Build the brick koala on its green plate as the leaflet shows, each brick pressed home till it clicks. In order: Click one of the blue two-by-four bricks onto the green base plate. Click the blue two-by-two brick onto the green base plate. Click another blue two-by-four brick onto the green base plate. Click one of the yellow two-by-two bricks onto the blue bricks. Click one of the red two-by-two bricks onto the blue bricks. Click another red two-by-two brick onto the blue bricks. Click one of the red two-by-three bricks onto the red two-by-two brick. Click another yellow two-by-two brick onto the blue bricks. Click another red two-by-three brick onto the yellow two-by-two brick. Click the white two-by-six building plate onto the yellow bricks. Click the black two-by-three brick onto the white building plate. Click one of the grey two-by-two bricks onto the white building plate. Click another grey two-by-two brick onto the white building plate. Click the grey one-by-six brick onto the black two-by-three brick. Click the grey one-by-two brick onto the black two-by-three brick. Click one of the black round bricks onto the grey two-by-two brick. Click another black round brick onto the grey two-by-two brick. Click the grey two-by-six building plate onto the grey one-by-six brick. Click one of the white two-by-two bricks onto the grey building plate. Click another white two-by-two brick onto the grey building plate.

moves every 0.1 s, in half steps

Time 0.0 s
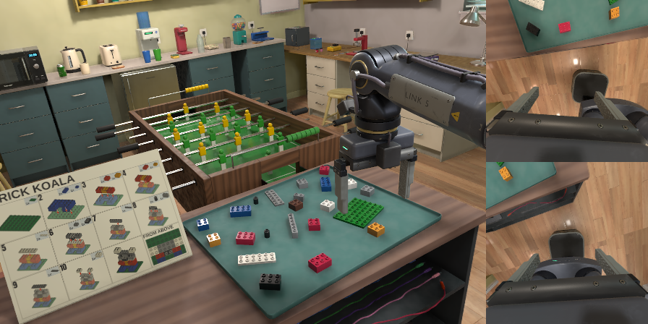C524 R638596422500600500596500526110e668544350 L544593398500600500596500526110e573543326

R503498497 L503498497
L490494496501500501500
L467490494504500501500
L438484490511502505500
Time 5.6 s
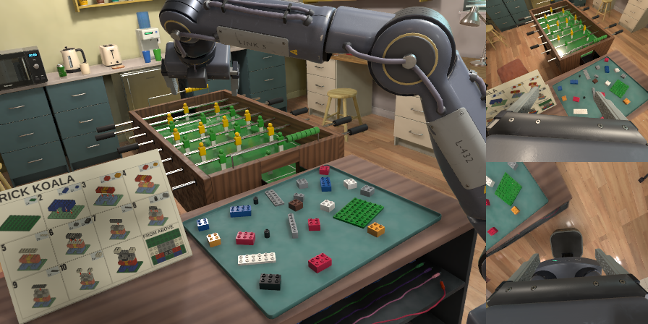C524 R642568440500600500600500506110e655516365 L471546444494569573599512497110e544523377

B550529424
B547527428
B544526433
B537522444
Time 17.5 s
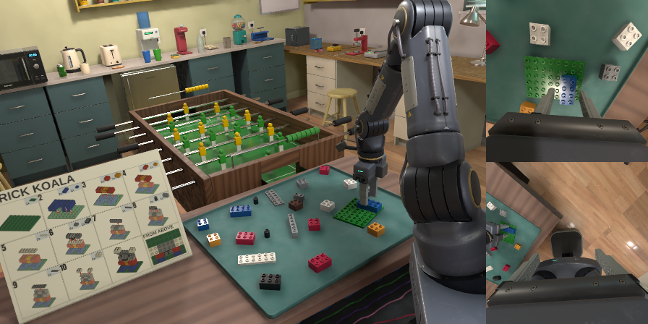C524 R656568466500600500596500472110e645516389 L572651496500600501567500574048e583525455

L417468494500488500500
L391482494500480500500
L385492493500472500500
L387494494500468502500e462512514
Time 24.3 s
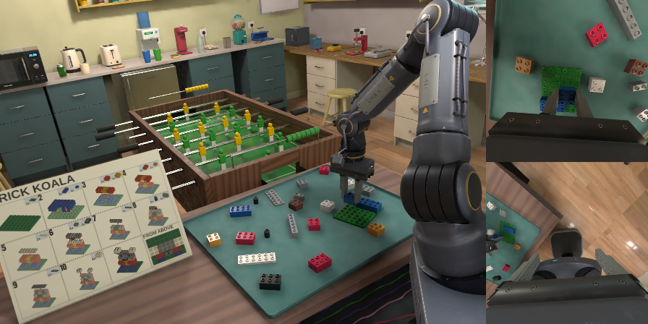C524 R656568466500600500596500472110e644516389 L560647492499600500427499568030e596529456

L531510499
hold
L500498498500500498500
hold
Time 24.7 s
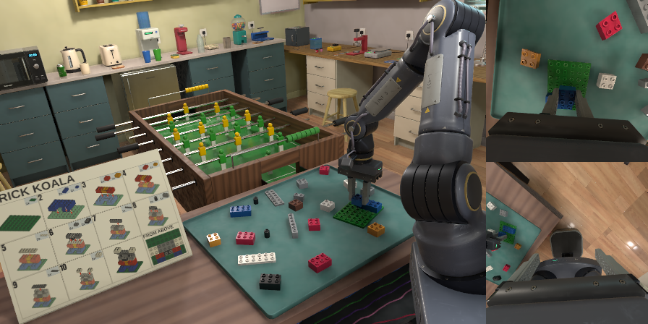C524 R656568466500600500596500472110e645516389 L564649492499600500426500567030e598529456

hold
hold
hold
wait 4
L502510498
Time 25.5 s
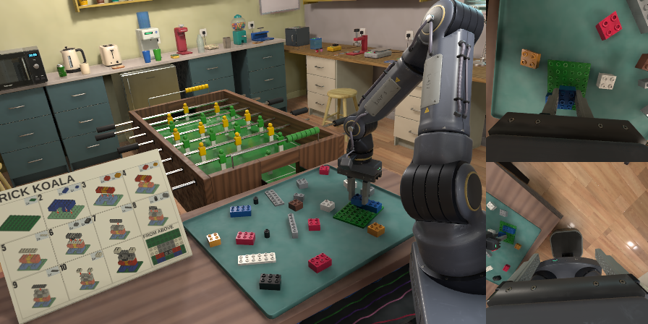C524 R656568466500600500596500472110e645516389 L564649492500600500426500567030e598529456

L502522500
L502526500
L502522500
L502514500
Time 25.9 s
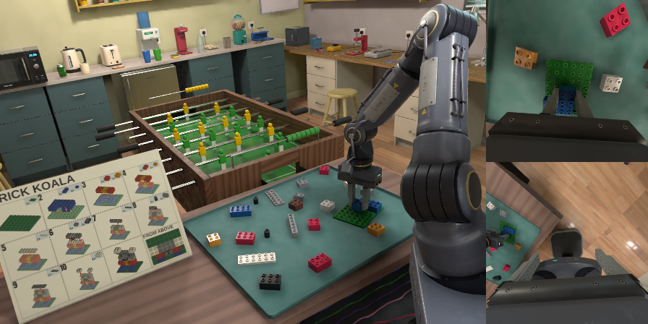C524 R656568466500600500596500472110e645516389 L564654492500600500426500567030e597532459

L502506500500502500500
L500502498
L500504498
L501508496
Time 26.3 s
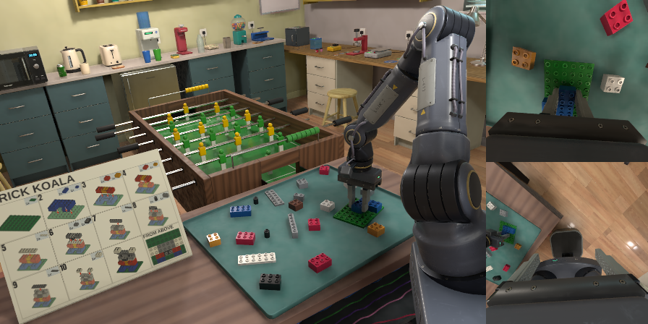C524 R656568466500600500596500472110e645516389 L564655492500600500427500568030e597533461

L500512498
L500516498
L500516498
hold
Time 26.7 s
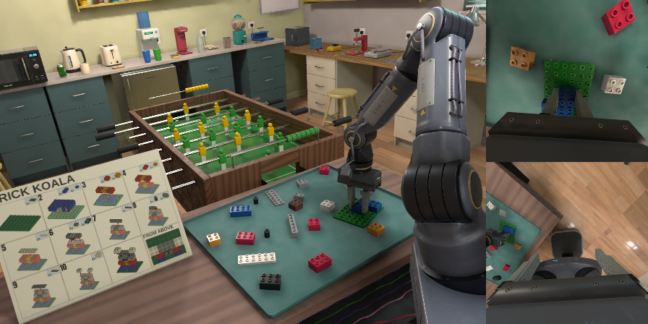C524 R656568466500600500596500472110e645516389 L564656492500600500427500568030e596533462

hold
hold
L500508498500500500540
L500500498500500500540
L500498498500500500540
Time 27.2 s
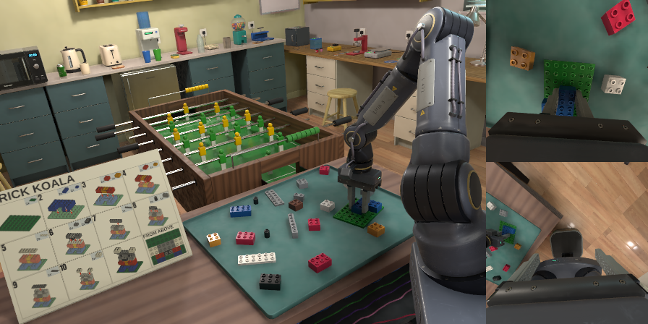C524 R656568467500600500596500472110e645517389 L564656492500600500427500568037e596533461

L500498498500500500540
L501498496500500500535
hold
hold
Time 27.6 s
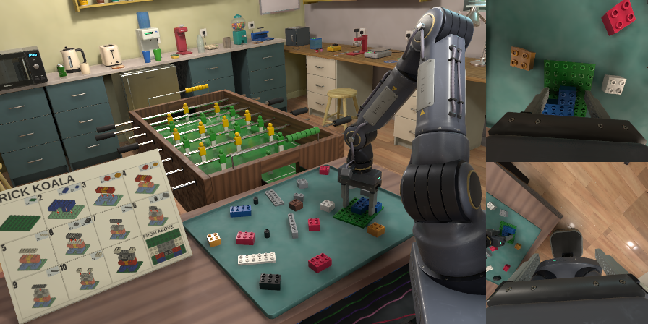C524 R656568466500600500596500472110e645516389 L564656492500600500427500568070e596533461

hold
hold
hold
hold
L500474498
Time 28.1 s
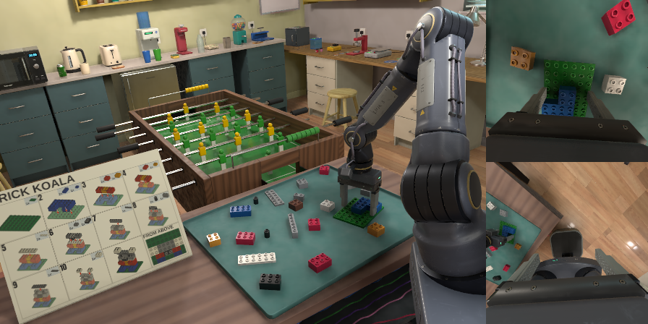C524 R656568466500600500596500472110e645516389 L564656492500600500427500568079e596533461

L492452500
L458450503500494500500
L418466509500486500500
L393480513500478500500
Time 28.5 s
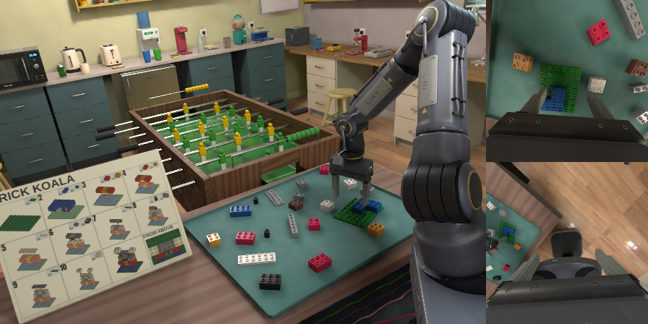C524 R656568466500600500596500472110e645516389 L556647493500600500423500564079e593530458

L388490514500474500500
L386492514500472502500
L384492515500470502500
L384492515502468500500
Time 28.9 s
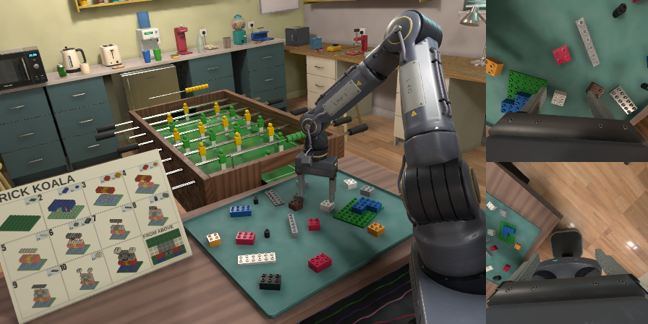C524 R656568466500600500596500472110e645516389 L532646497500600499412500548079e581535466

L384492514502468500500
L389492512500470500500e443546537
L388492514500470502500
L388494516502470502500
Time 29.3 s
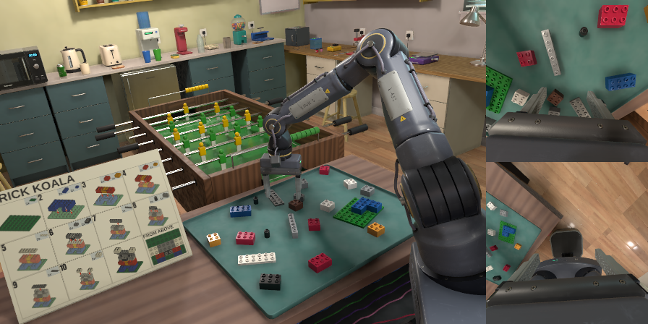C524 R656568466500600500596500472110e645516389 L508644500500600499404500527079e568544474

L386498516502470500500
L391506513500474500500
L397514512500478500500
L422518510502486502500
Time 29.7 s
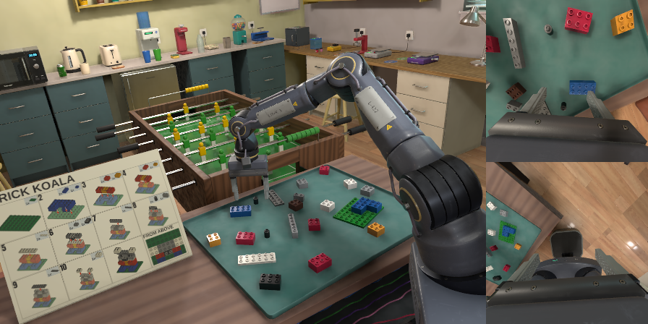C524 R656568466500600500596500472110e645516389 L487645503501600499401501510079e552557478

L446516504
L475508503
hold
hold
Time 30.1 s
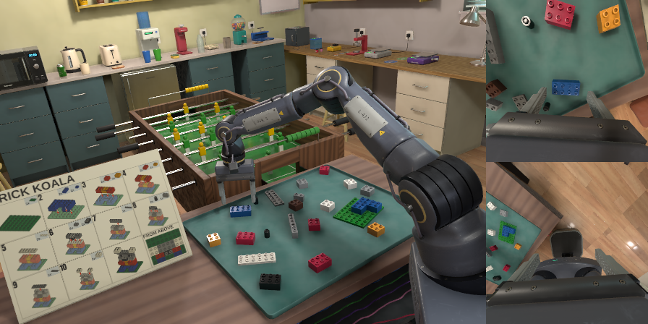C524 R656568466500600500596500472110e645516389 L477648505500600499400500506079e545562478

hold
L502516498500498500500
L502534500500496500500
L502544500500496500500
